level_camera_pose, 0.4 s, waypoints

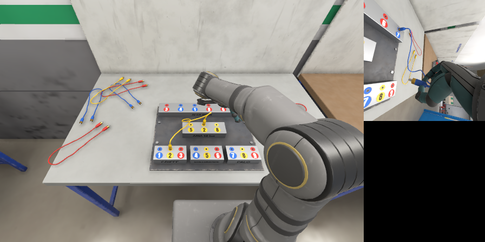R 223 447 383, 43 82 -39, 75 -8 66, 4, tips 14 26 91, 15 47 92, 6 38 53. Base. Head 0 50. Camera 651, 0 77 64, 100 0 0
R556612346543582461575492566004t500500500i500500500m500500500 B500500500 E500500

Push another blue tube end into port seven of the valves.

R554631338572560465550491586000t501506498i501494497
